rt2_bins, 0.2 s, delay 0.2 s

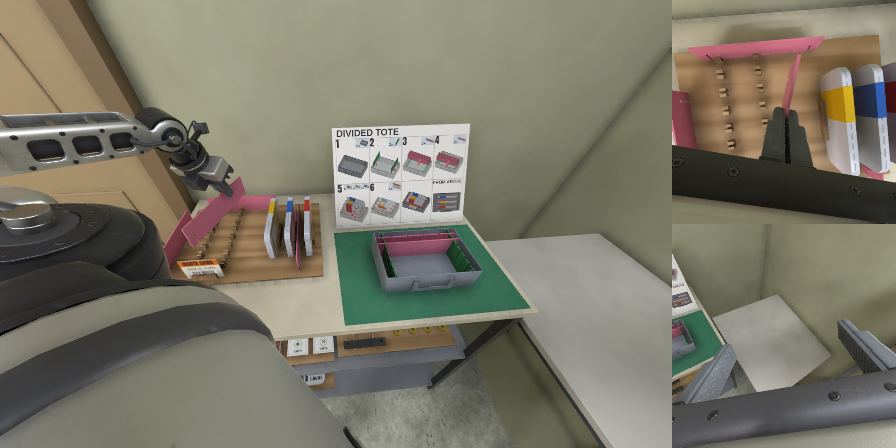R 377 -330 559, 87 4 -50, 27 -88 39, 110. L 274 593 165, 37 20 -91, 47 -88 0, 2. Base. Head 42 43. Camera 102 55 502, 55 49 -68, 67 -75 0

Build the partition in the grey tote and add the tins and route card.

0 128 128 128 128 128 128 0 148 95 129 127 127 107 255 128 128 128 128 128
